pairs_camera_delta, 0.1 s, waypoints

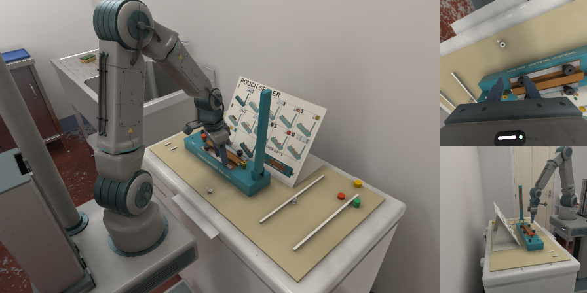R 4 35 1055, 18 81 56, -41 -46 79, 44. Base. Camera 764, -6 -81 -58

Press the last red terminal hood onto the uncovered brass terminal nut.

position x=+47 y=+60 z=-69 rotation rx=-2.9 ry=-13.9 rz=-8.4 | base forward=+0 left=+0 turn_left=+0.1
